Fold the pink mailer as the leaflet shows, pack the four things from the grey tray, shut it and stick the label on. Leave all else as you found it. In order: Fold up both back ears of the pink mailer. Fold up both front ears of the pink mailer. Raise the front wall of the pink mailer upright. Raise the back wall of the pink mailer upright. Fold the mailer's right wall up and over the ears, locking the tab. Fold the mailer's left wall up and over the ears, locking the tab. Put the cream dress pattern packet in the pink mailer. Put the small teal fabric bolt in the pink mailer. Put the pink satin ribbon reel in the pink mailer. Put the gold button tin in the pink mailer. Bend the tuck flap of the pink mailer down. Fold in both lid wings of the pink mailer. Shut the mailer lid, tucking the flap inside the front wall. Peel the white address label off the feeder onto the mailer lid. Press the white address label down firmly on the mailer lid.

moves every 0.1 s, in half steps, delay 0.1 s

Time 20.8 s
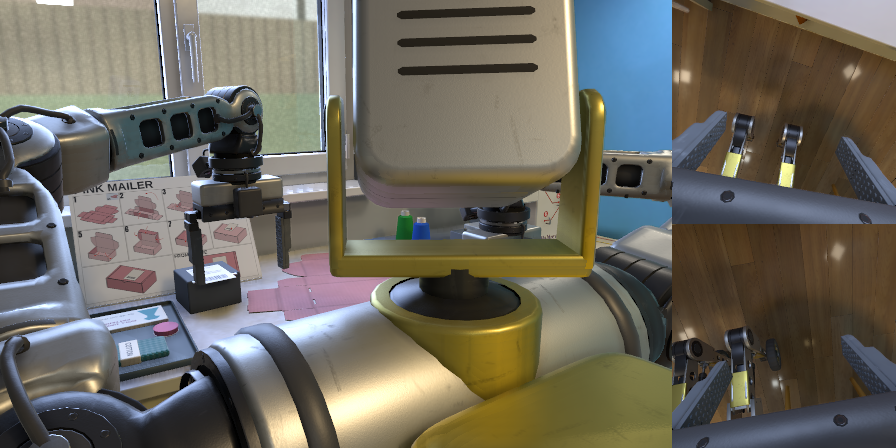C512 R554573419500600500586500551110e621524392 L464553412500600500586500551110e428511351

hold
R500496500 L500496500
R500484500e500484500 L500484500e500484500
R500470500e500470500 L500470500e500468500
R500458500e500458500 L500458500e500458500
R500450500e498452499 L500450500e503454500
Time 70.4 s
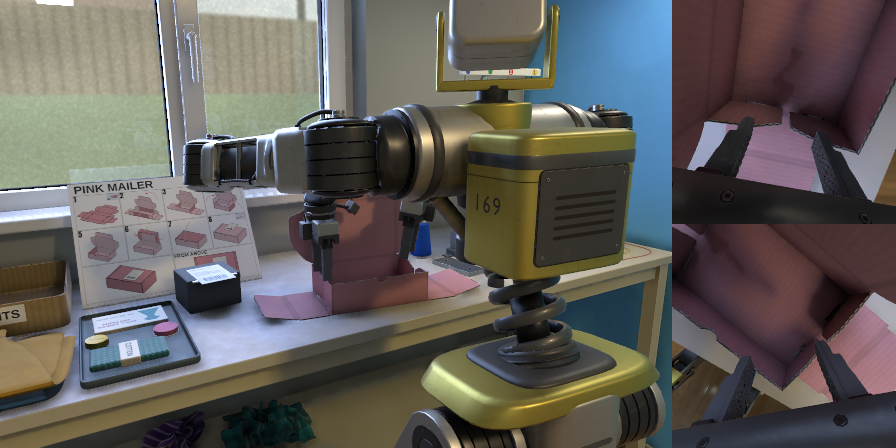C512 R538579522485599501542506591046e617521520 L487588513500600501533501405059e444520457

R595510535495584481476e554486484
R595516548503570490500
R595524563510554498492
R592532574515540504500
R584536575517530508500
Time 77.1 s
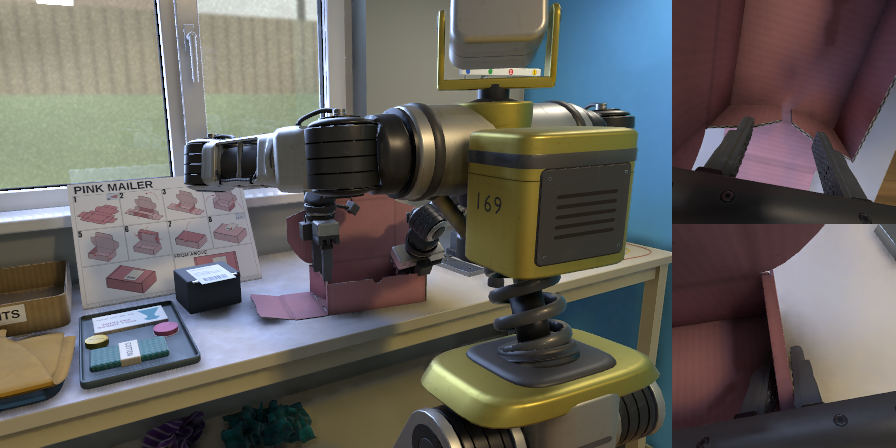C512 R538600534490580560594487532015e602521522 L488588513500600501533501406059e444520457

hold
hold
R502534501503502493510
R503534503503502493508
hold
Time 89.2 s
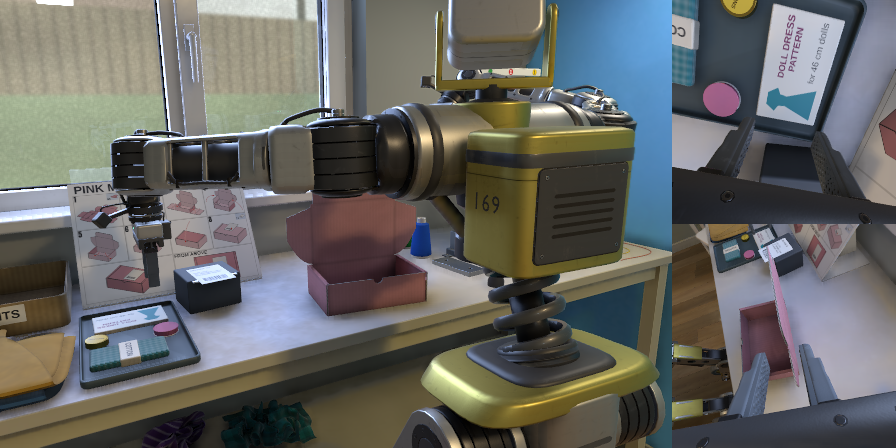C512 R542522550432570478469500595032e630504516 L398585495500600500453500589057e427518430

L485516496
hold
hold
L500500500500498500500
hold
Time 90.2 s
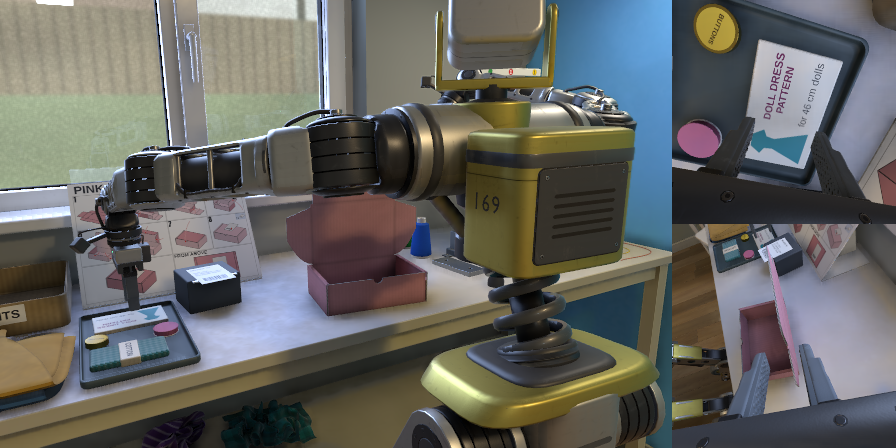C512 R542522550433570478469500595032e630504516 L389595491500600500451500587057e430524434

L494536498
L500524500
L500512500
L500510500497500500490
L501510498497500500490
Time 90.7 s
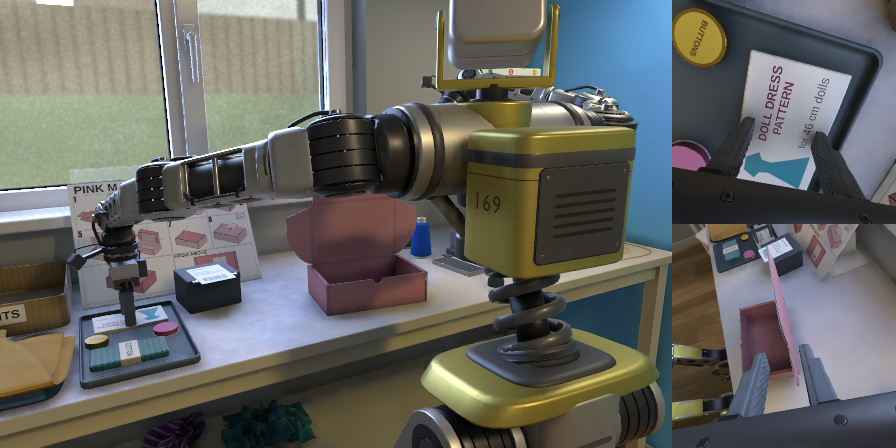C512 R543522550432570478469500595032e630504516 L387601490500600501451499587057e432527437

L501508498500500500490
L500506497500500500490
L498506499500500500495
L500506500
hold
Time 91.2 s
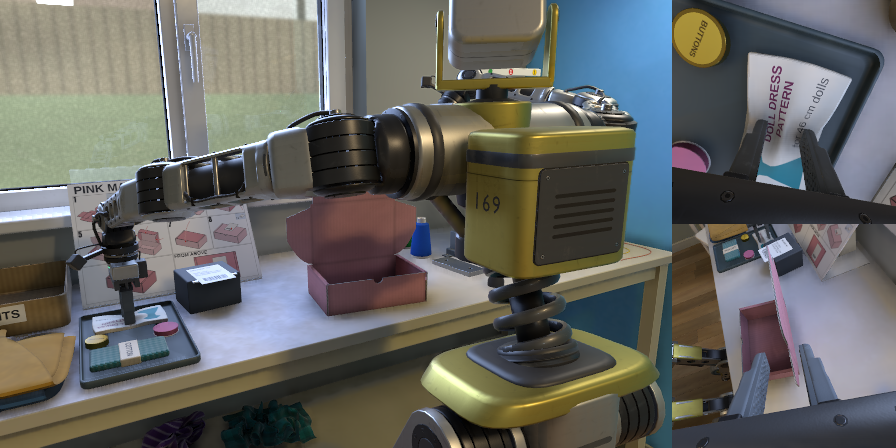C512 R543522550432570478469500595032e630504516 L387602490500600500451500587033e432528437

hold
hold
L500502500
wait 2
L500502500
hold
L500502500500500500490
L500506500500500500490
R500498500 L500508500500502500490
R500498500501498498500 L501498498500502500490
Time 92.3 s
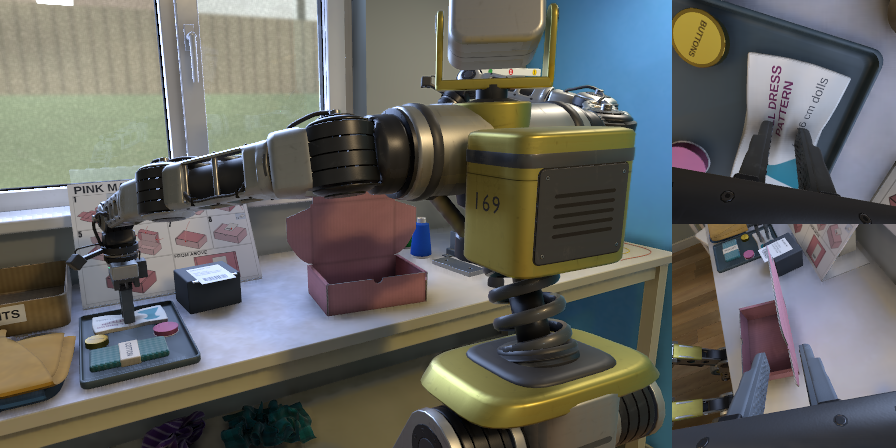C512 R543522550432570478469500595032e630504516 L387602490500600500451500587023e432528437

L501484498500500500496
R499500502500500500500 L500466500
L500452500
L500462500
hold
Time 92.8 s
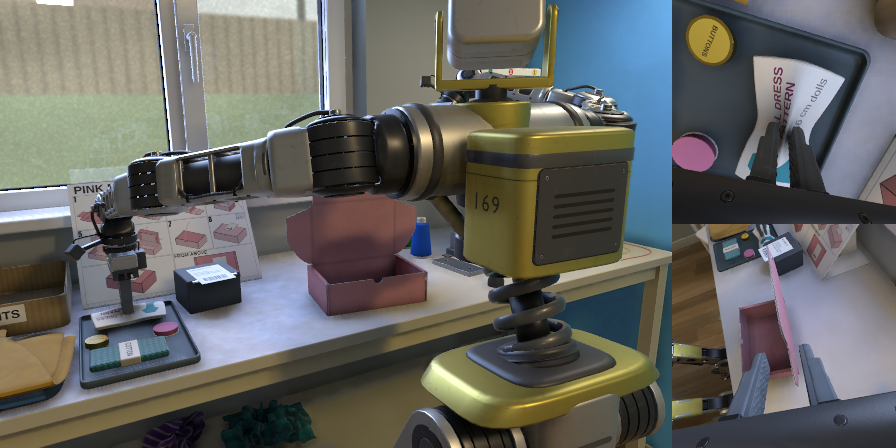C512 R543522550433571478468500595032e630503516 L387595490500600500452499588012e430524434

hold
hold
hold
hold
R501500498 L501498498
hold
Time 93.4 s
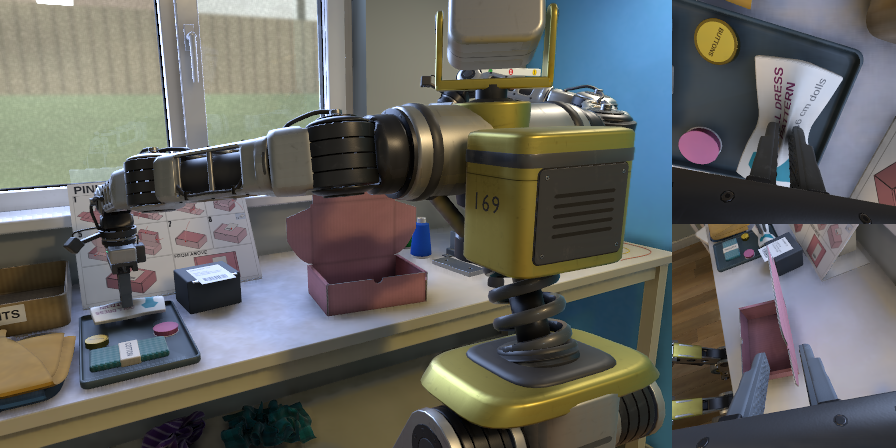C512 R543522550433571478469500595032e630503516 L387594490500600500452500588012e429523433

hold
hold
L512468476500500500497
L526436452
L542424444
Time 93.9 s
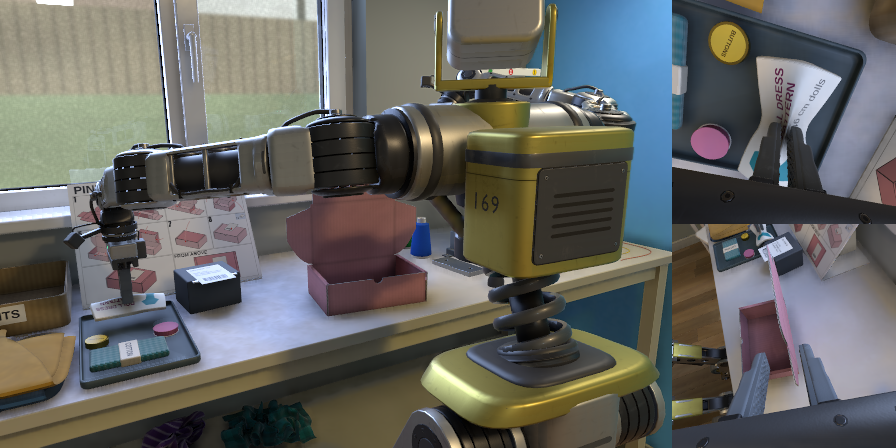C512 R543522551433571478469500595032e630503516 L389589487499600500452499588008e428522429

L561430456498502499500
L579450481498504499500
L596474505498504499500e497486475
L603490521498506499500e500492500
L606498528500506497500e500494516
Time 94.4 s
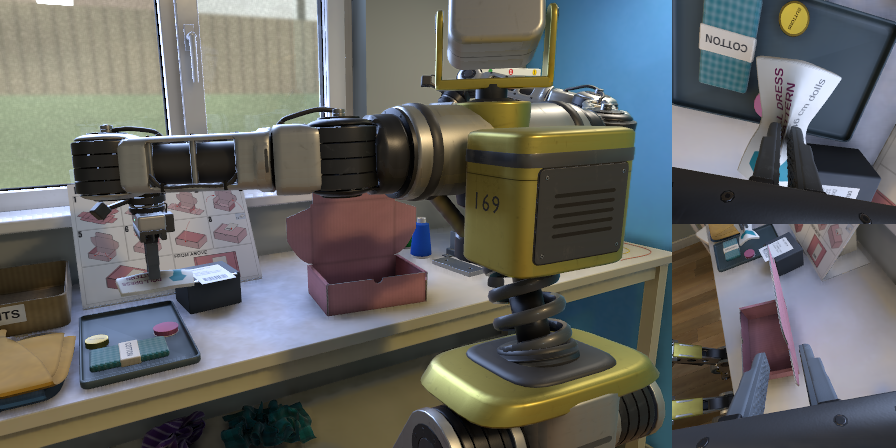C512 R543522550433571478468500595032e630503516 L409575481499600500454500589008e423515411

R500500500 L605500533501506498500
L605500533500506500500
L604500530
L604500530498504499500
L603500531501506498500
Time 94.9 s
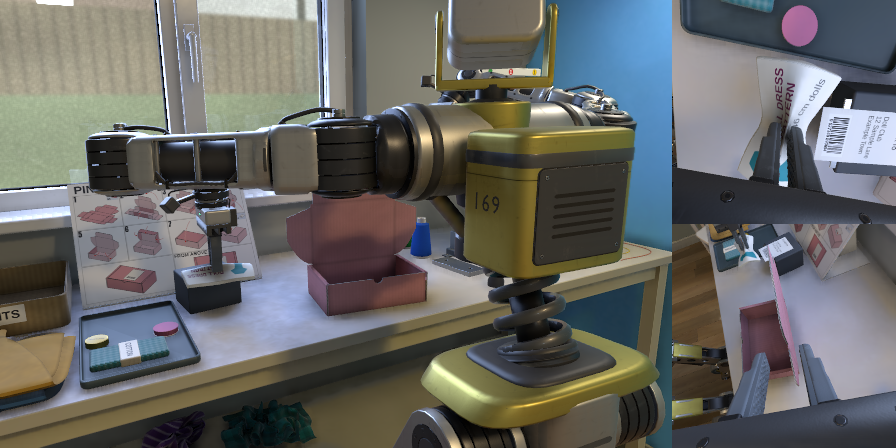C512 R543522550433571478469500595032e630503516 L438575490499600500459500591008e424514418

L602500533501506498500e515496558
L602498533500506500500
L602496536500506500500
L601498537500506500500
L601500537500506500500
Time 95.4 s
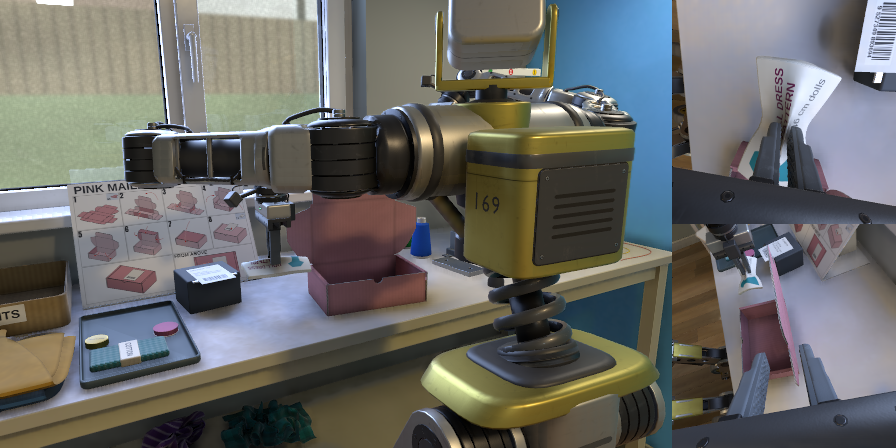C512 R543522550433571478469500595032e630503516 L466575499499600500464500593008e429515435

L601500537501506498500
L601498537501504498500e552496575
L600496539500504500500
L600496539500506500500
L601506537501506498500
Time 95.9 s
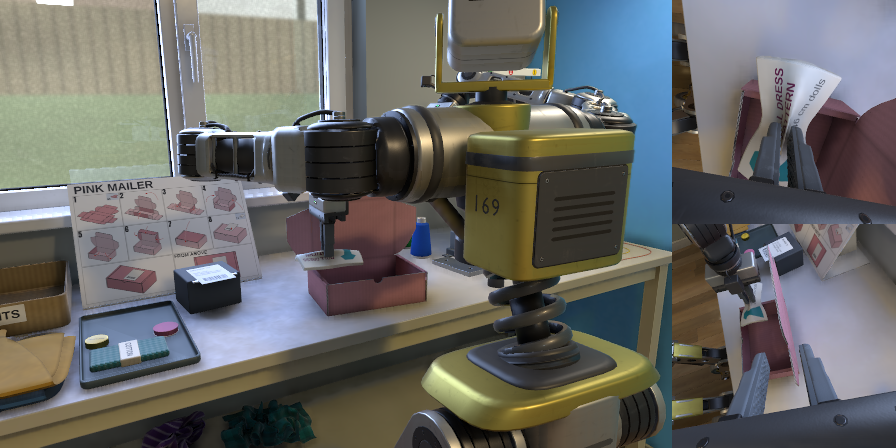C512 R543522550433571478469500595032e630504516 L494575510499600500468500595008e442515456

L596518536501504498500
L573546530501504498500
L544578522e544536525
L518590509500502500500e528538513
L505582504
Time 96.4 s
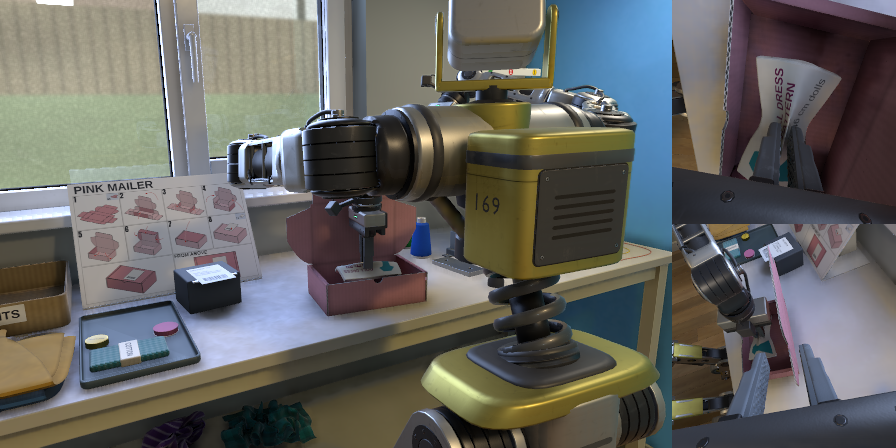C512 R543522550433571478469500595032e630504516 L513587518500600500472500596008e459521469

L499568502
L499552502501500498540
L499530502501500498540
L500510500500500500540
L498500499500500500524
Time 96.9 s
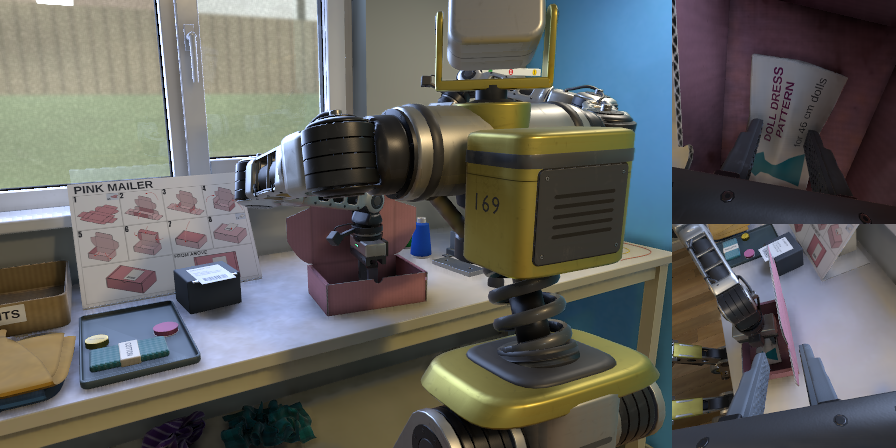C512 R543522550433571478469500595032e630503516 L513601518500600500472500596048e462529469

L498500499
hold
hold
hold
L500456500500500500514
L497414500
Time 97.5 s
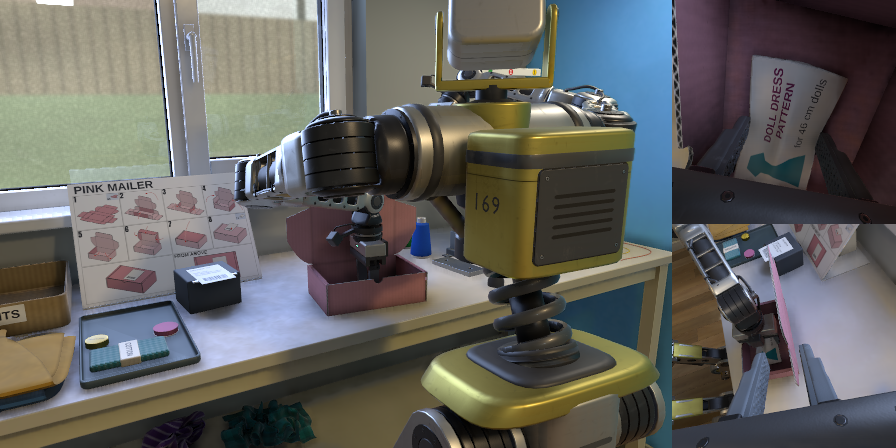C512 R543522550433571478469500595032e630503516 L513601518500600500472500596079e462529469

L484400495e475444496
L464414484499498502500
L438444476499496502500
L415474468500496500500
L405490465500496500500
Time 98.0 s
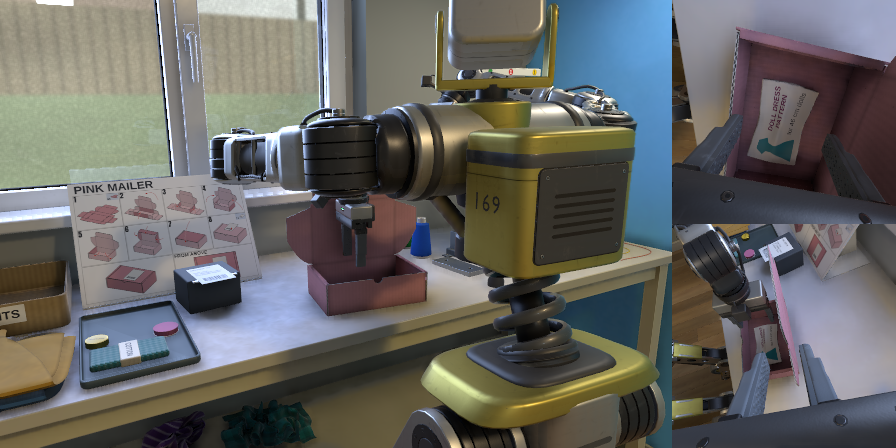C512 R543522550433571478469500595032e630503516 L503579514500600500470500596080e453518465

L405498462500496500500e434494435
L405500462498496499500e440494431
L405502462498496499500e447490432
L405500462499494502500e454492432
L405498462
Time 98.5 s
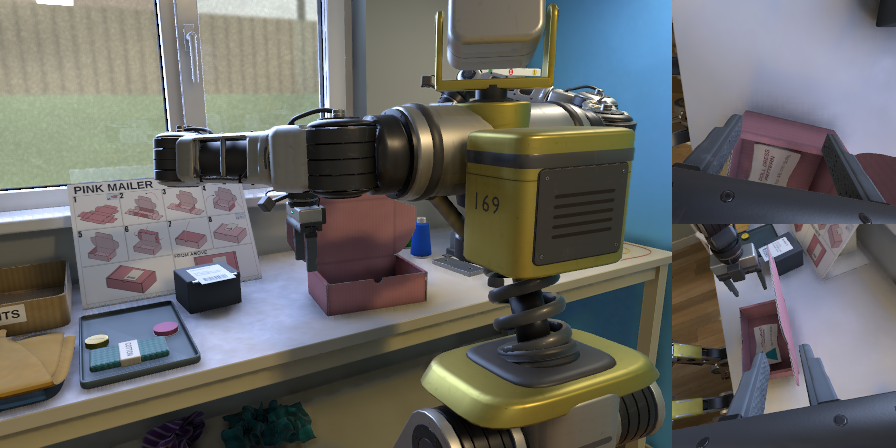C512 R543522550433571478469500595032e630503516 L477579503501600500467500594080e436516447

L406498461500496500500
L407502456500496500500
L412502450500494500500
L417500444
L420500436499496502500e483492419
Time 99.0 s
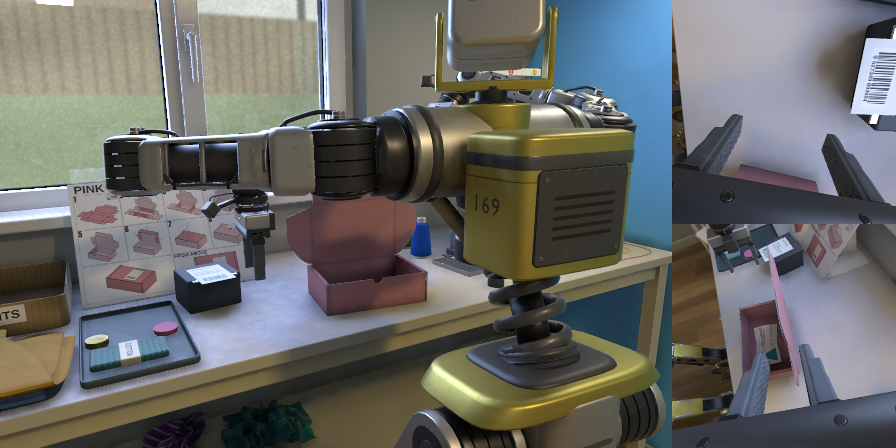C512 R543522550433571478469500595032e630504516 L451579491500600501462499593080e426516426

L424502432499494502500e487488418
L425504430500494500500
L425504430498496499500
L424502432499496502500
L424502432499494502500
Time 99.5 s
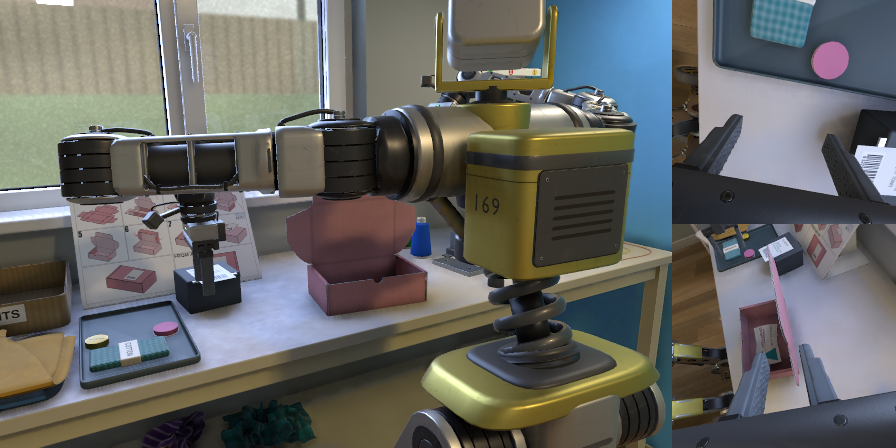C512 R543522550433571478469500595032e630504516 L430579472500600500458500591080e423515403

L424508434
L425520437500496500500
L429544451
L438558468
L463542486
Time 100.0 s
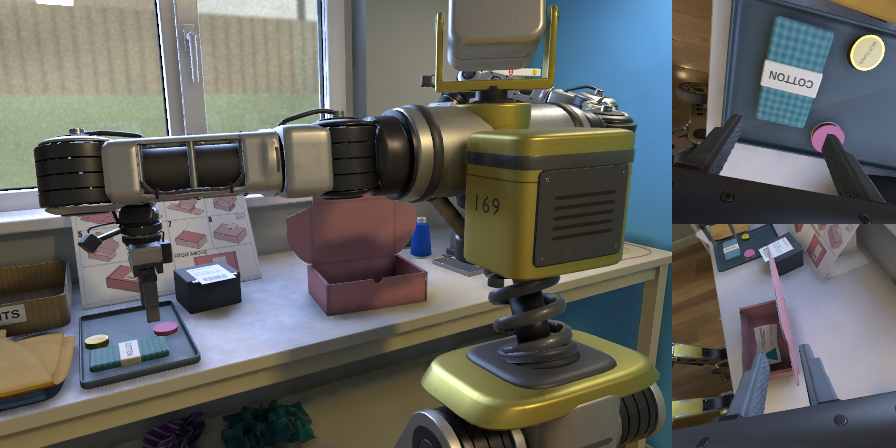C512 R543522550433571478469500595032e630504516 L411586456500600500455500589080e425515387

L488514496
hold
hold
L489520491500500500503
L477540484500502500504
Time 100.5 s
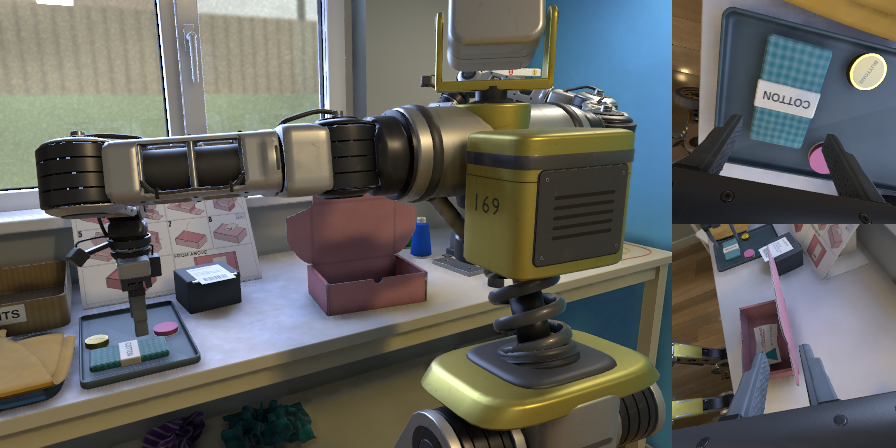C512 R543522550433571478469500595032e630504516 L407590455500600500456499590080e425516388

L478546485500504500500
L485540490
L494536495
L500530497
L500518500
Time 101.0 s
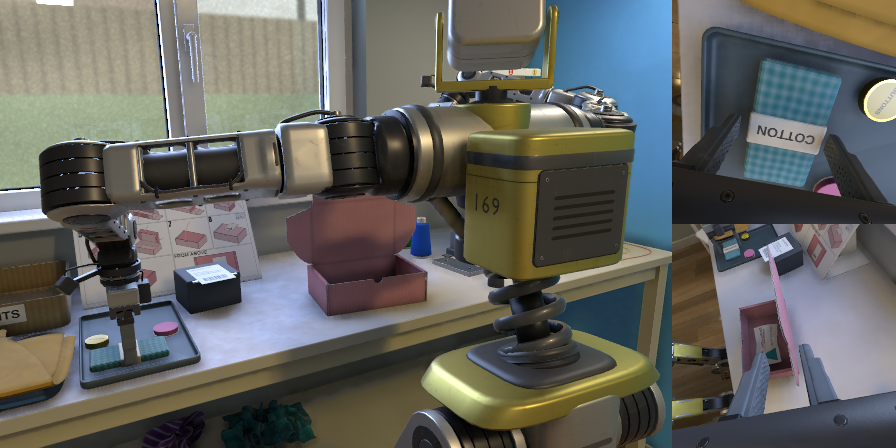C512 R543522550433571478469500595032e630504516 L403601452500600500457500590084e425517389

hold
hold
L500498500500500500460
L500498500500500500460
L500500500500500500460
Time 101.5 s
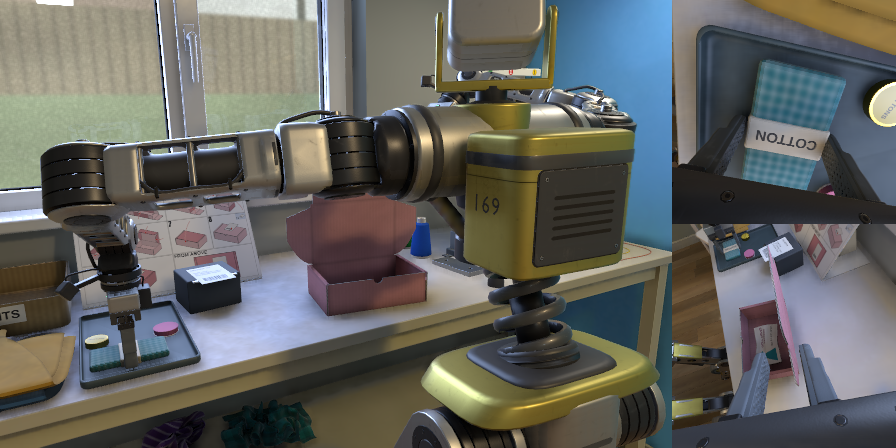C512 R543522550433571478469500595032e630504516 L403603452500600500457500590060e425518390

L500500500
hold
hold
L500500500500500500497
hold
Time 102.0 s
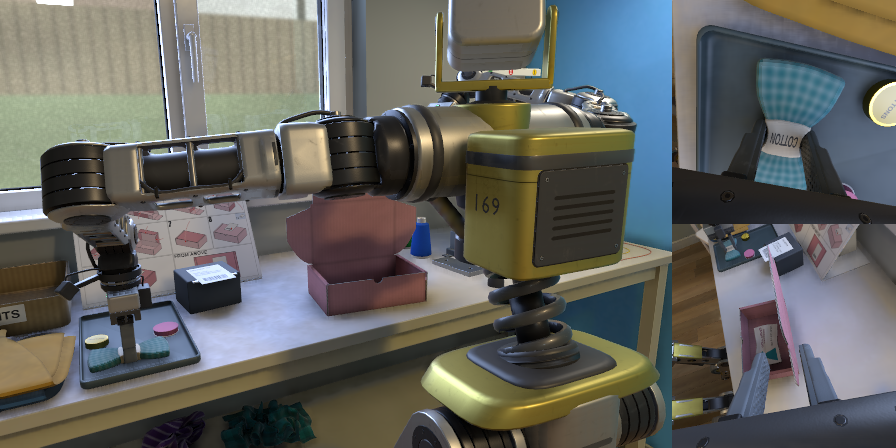C512 R543522550433571478469500595032e630504516 L403603452500600500457500590033e425518390

L500500500500500500490
L500498500
L500492500500500500497
L500484500
L500478500
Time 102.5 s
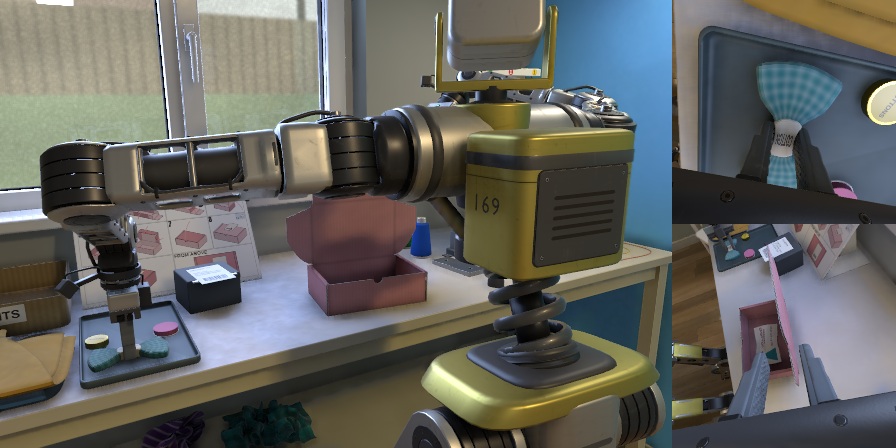C512 R543522550433571478469500595032e630504516 L403601452500600500457500590021e425518389

L500486500
hold
L500500500
L500492500
L499470502
L499460502
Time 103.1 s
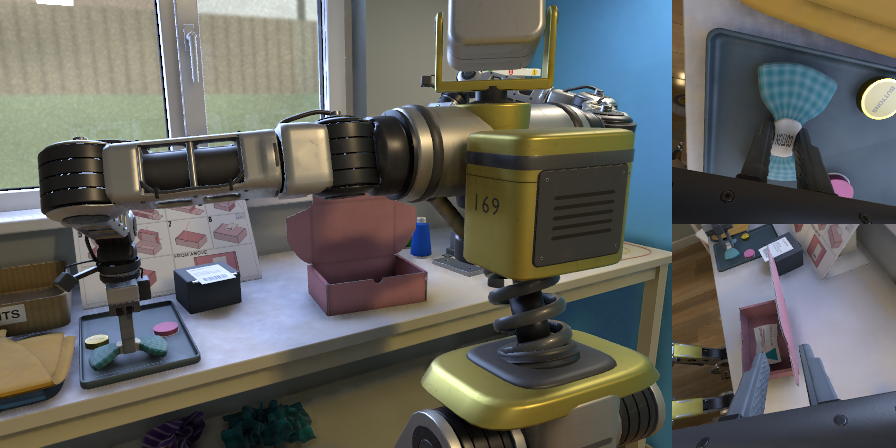C512 R543522550433571478469500595032e630504516 L403598452500600500457500590021e425517388

L500476503
L500494500
hold
hold
hold
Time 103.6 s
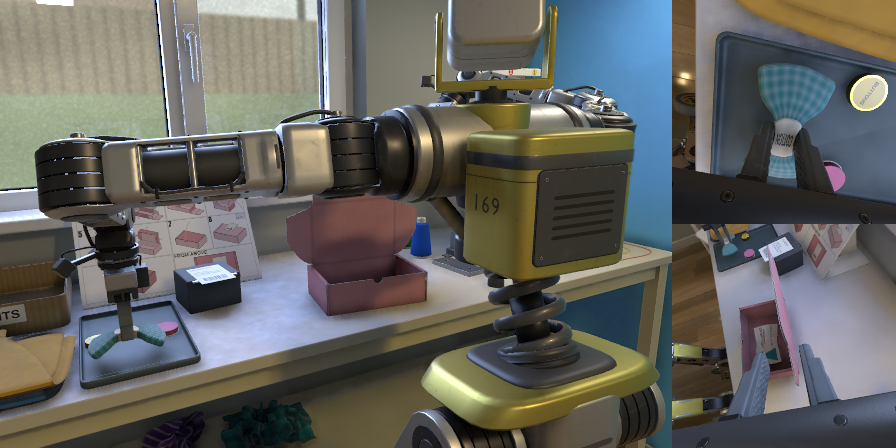C512 R543522550433571478469500595032e630504516 L403593452500600500457500590021e426516387

hold
hold
hold
hold
hold
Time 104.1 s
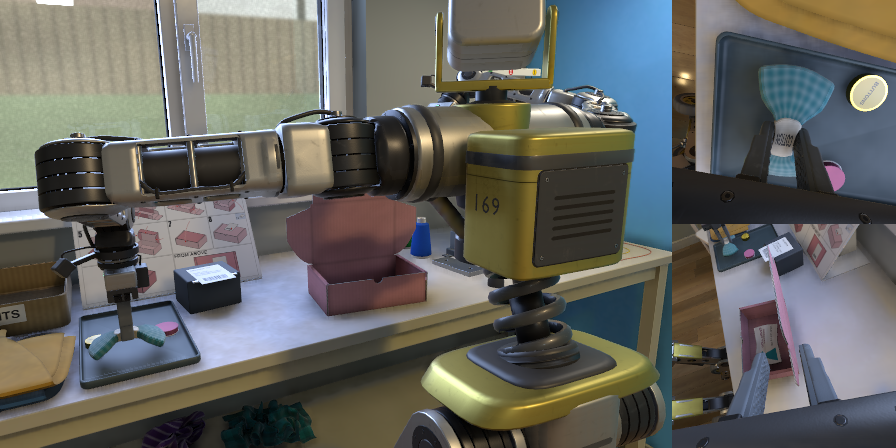C512 R543522550433571478469500595032e630504516 L403593452500600500457500590021e426516387

hold
hold
hold
hold
hold
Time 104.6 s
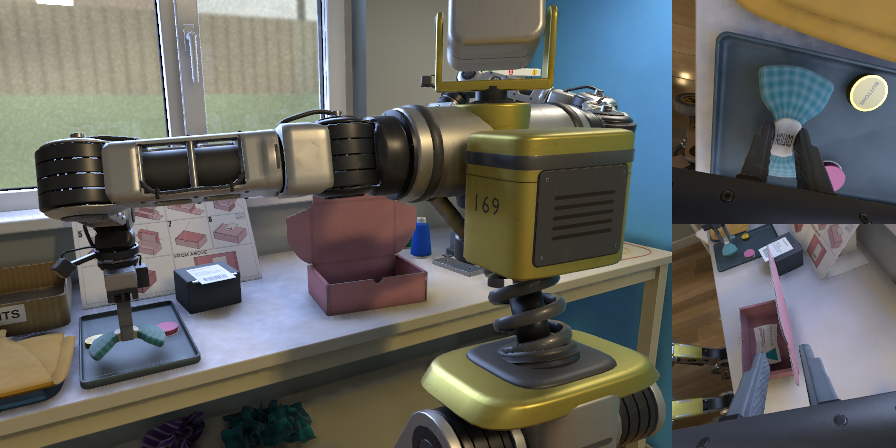C512 R543522550433571478469500595032e630504516 L403593452500600500457500590021e426516387

L505458504
L512420510
L536426529500502500500
L560456550
R499502502 L572480563498504499500
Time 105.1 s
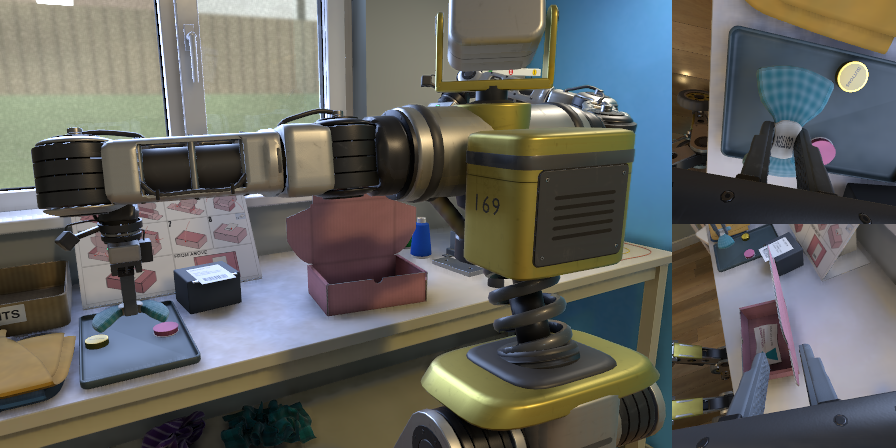C512 R543522550433571478469500595032e630504516 L407581455500600501457499590021e426515386

L577492564
L580500564500502500500
L578502565500502500500e493502566
L580500567500504500500e497500572
L580498567e501504575
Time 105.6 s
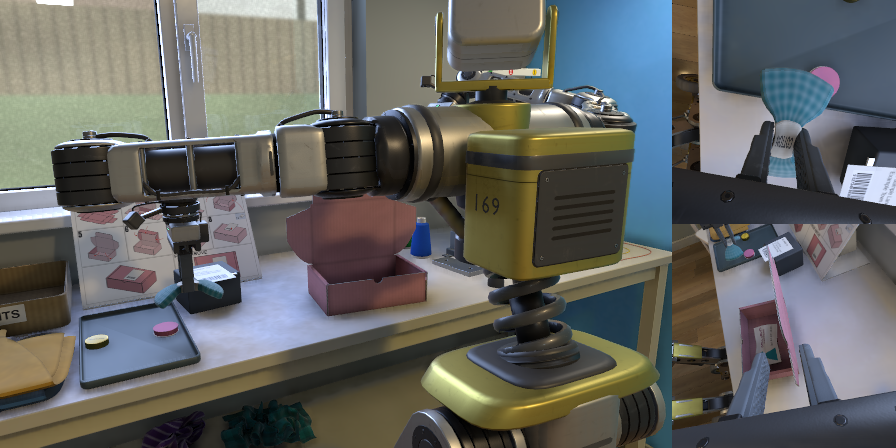C512 R543522550433571478469500595032e630504516 L427579473500600500460500592021e423516401

L580500564500504500500e504502575
L580502564
L581500562501502498500
L583498559501504498500
L587498552
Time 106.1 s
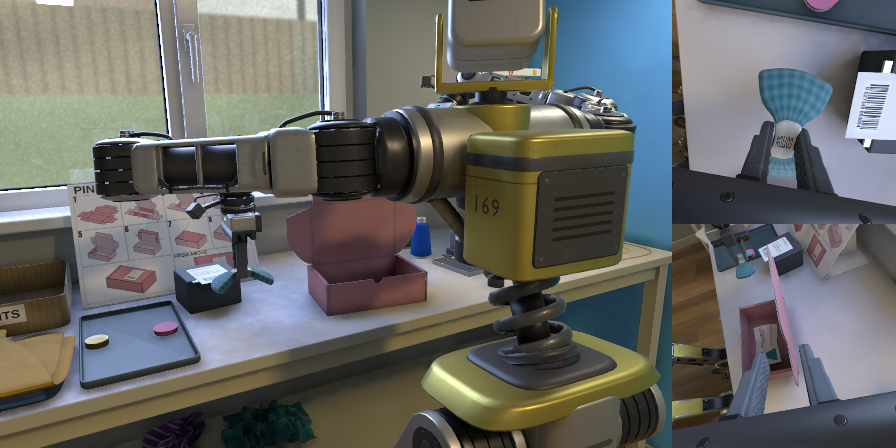C512 R543522550433571478469500595032e630504516 L450579490500600500462500593021e425517423

L590498544500504500500
L594498539500504500500
L595498538500504500500e538500571
L594498537500504500500e543498571
L595498535501506498500e549498570
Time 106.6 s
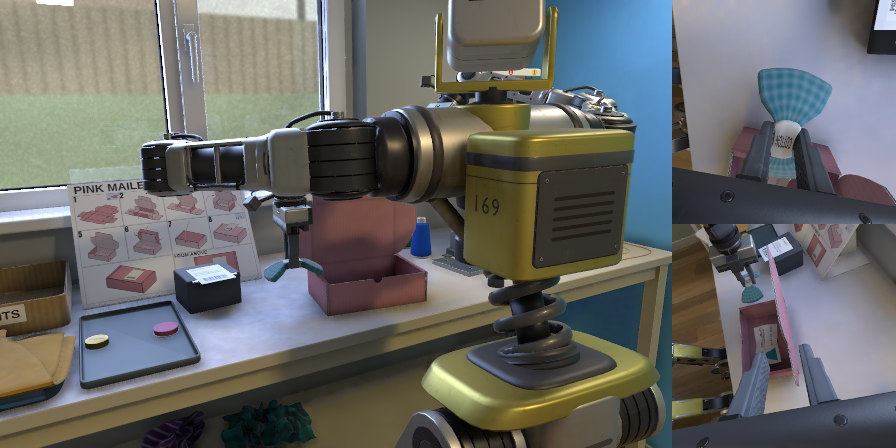C512 R543522550433571478469500595032e630504516 L475578503500600499466501594021e434518444

L595500535501506498500
L595498535
L596500536500504500500
L592510535500506500500
L576536530
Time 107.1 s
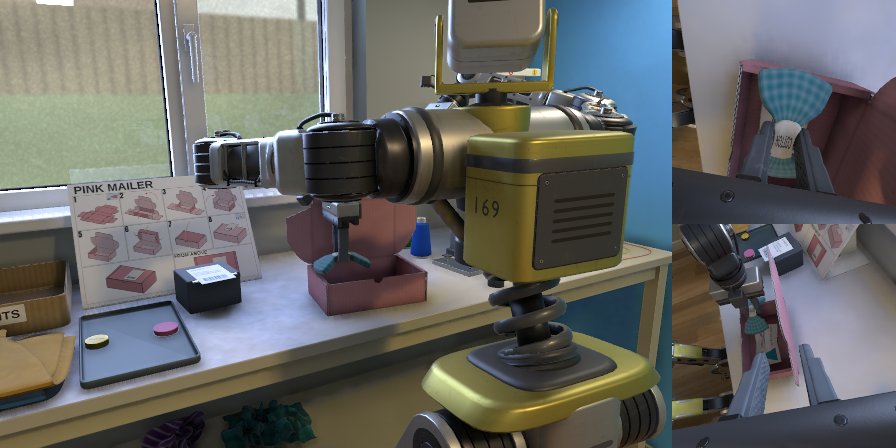C512 R543522550433571478469500595032e630504516 L501578513500600499470501595021e450519462

L552564524503502500500
L526578513e530536511
L508574506e516532503
L499562502e508528499
L499546502500500500540
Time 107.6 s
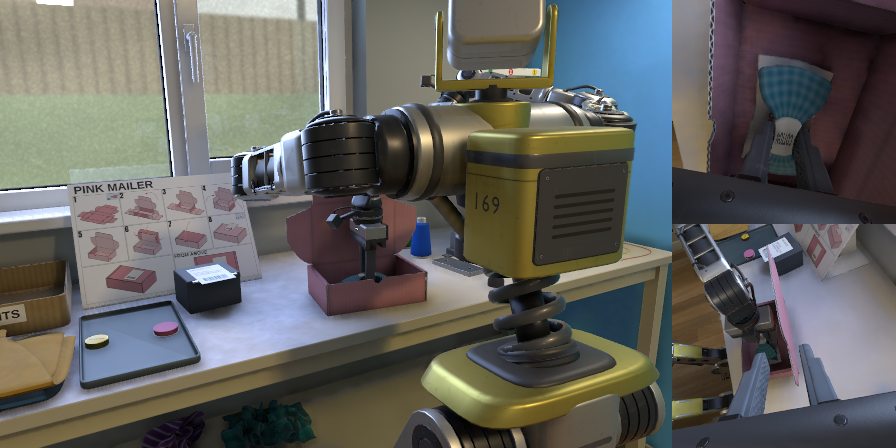C512 R543522550433571478469500595032e630504516 L513594518500600500472500596021e461527469

L499522502500500500540
L500508500500500500540
L498500499500500500520
hold
hold
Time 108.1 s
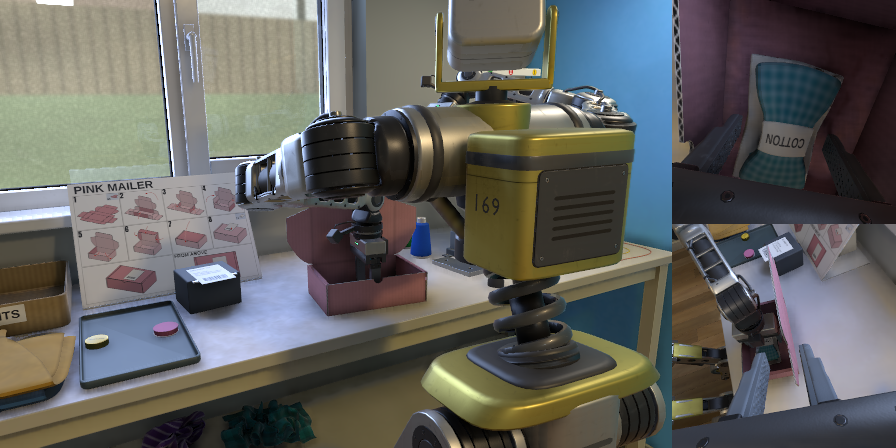C512 R543522550433571478469500595032e630504516 L513600518500600500472500596081e462531469

hold
hold
L499454502
L496410499
L476402491
L452422480500500500495e453452478
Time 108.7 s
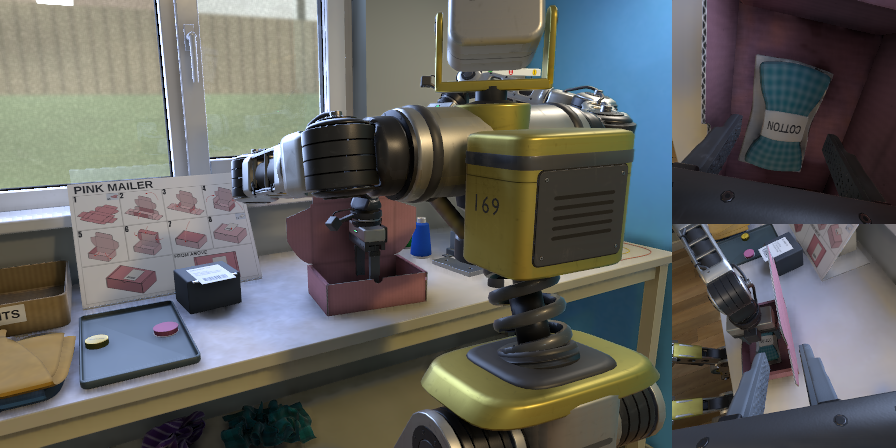C512 R543522550433571478469500595032e630504516 L512590518500600500472500596081e460526469

L426452471
L408480465498498499497
L400496461
L400500461500498500496
L400500461
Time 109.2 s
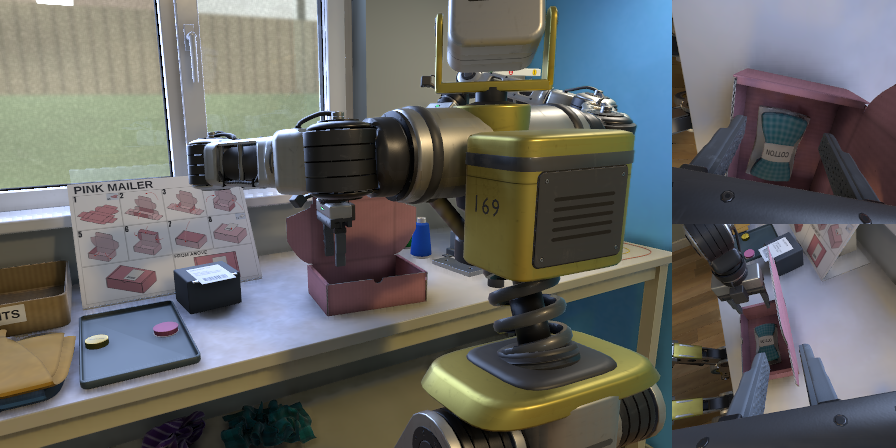C512 R543522550433571478469500595032e630504516 L492579510501600500471500596073e444519456

L400500461499498502497e449492429
L400500461e457490429
L400500461500498500500e462492429
L400502458e466496424
L400500458e472498426
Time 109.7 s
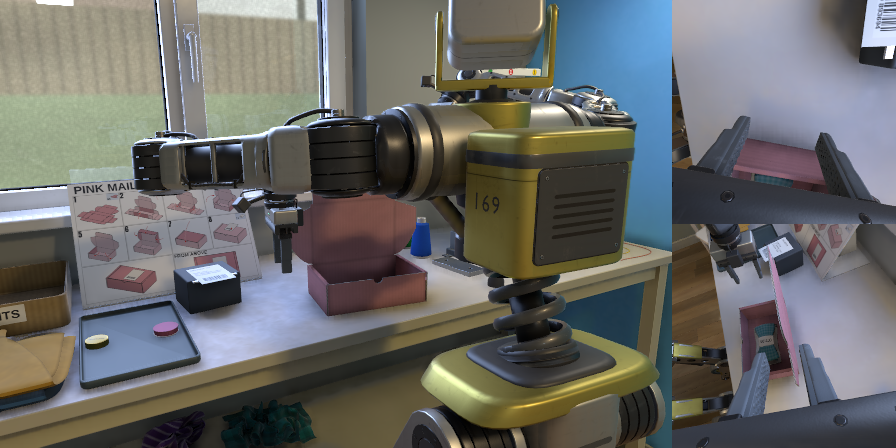C512 R543522550433571478469500595032e630504516 L465579499500600500470500595066e430518436

L403502458e478496431
L403502458499498502497e483494435
L401502457499498502497
L403504455
L403508458500500500500
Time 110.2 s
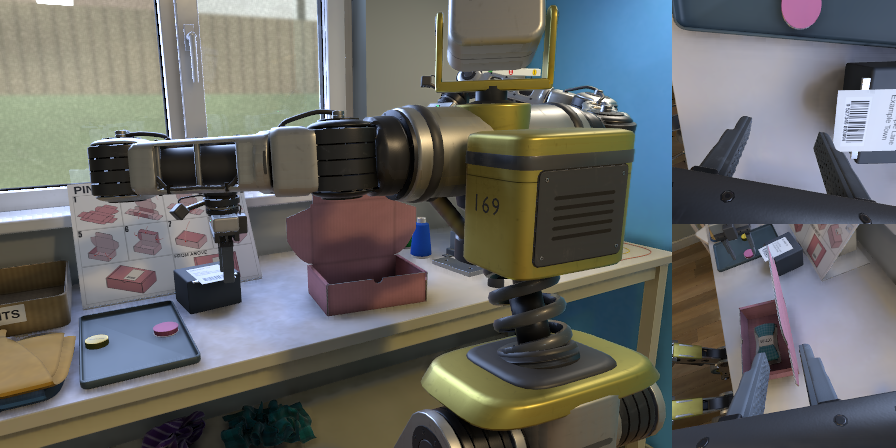C512 R543522550433571478469500595032e630504516 L437579487500600500469500595063e424517417

L406518461
L415542465
L430560472
L458544485
hold
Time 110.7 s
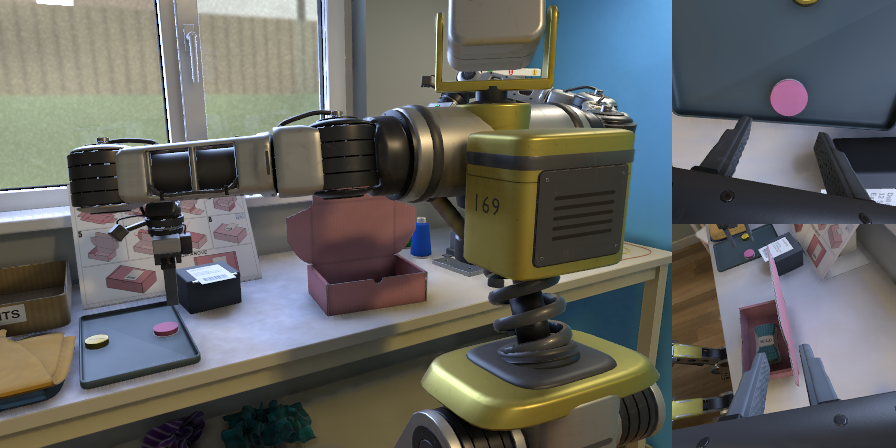C512 R543522550433571478469500595032e630504516 L414588477500600500469500595063e423519407

hold
hold
hold
hold
L494530501
L492560501
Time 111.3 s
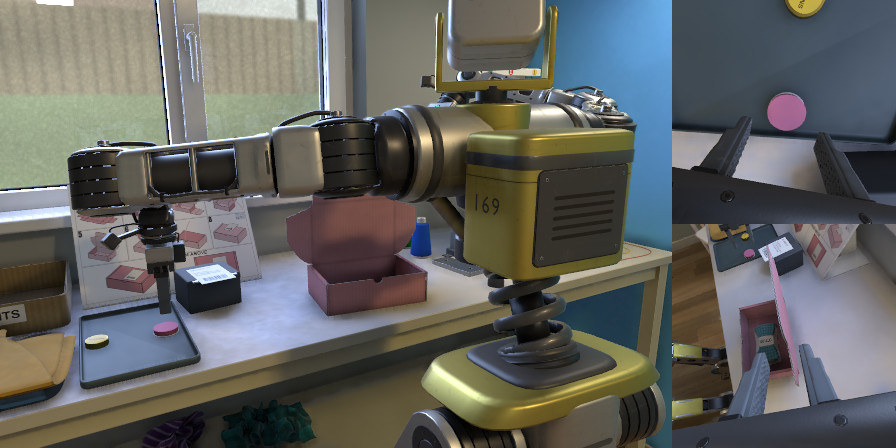C512 R543522550433571478469500595032e630504516 L412589477500600500469500595063e423519407

L493564499e502512517
L497548500
L500524500
L500510500
hold
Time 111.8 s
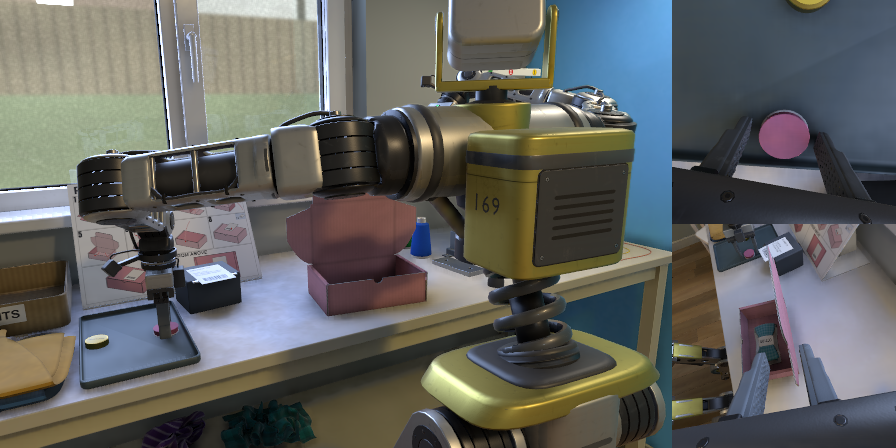C512 R543522550433571478469500595032e630504516 L411602477500600500469500595063e424522410

L500500500500500500497
L500498500500500500496
hold
L500500500500500500497
hold
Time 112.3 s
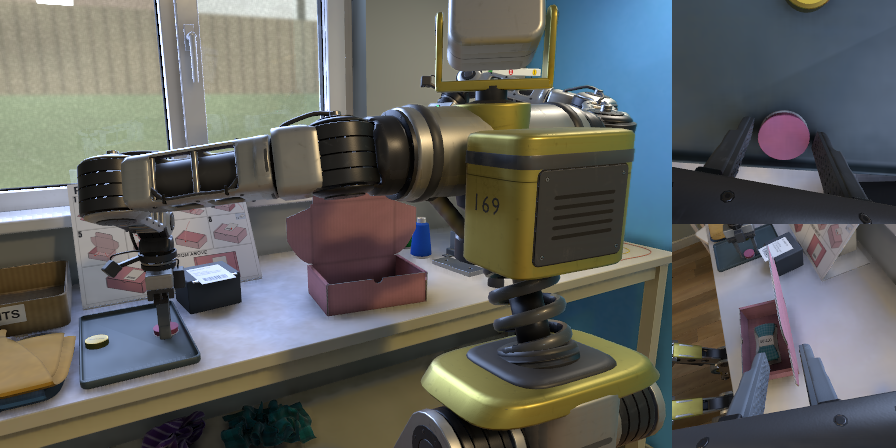C512 R543522550433571478469500595032e630504516 L411602477500600500469500595059e424523410

L500500500500500500497
hold
L500500500500500500497
hold
L500500500500500500497
